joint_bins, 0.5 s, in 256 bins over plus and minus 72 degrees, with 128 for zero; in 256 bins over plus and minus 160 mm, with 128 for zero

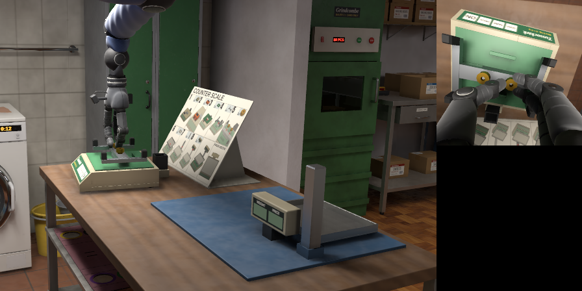R joints 85 3 -103 86 -76 -4 86, 709 182 117, 0 0 -100, 6 100 0, 12, tips 0 -18 176, 15 16 178, -15 18 178. Torso joints 891. Base. Camera 44 -1461 493, 53 82 -21, 85 -53 3

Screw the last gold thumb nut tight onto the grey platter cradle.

121 129 138 127 120 120 218 1 128 127 129 128 128 128 128 128 128 128 128 128 128
